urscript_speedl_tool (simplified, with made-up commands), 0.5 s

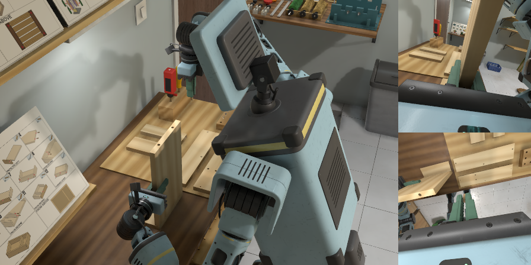R -25 889 1477, 0 100 1, 38 -1 92, 6. L -119 1106 1277, 38 -1 92, 92 0 -38, 18. Base. Camera 1281, 0 58 81, 100 0 0

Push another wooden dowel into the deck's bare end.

right: speedl(in_tool([0.007, -0.231, -0.011, 0.00, 0.00, 0.00]), a=5)
right: rq_move(254)
left: speedl(in_tool([0.000, 0.000, 0.000, 0.00, 0.00, 0.00]), a=5)
left: rq_move(255)
set_base([0.000, 0.000, 0.000])
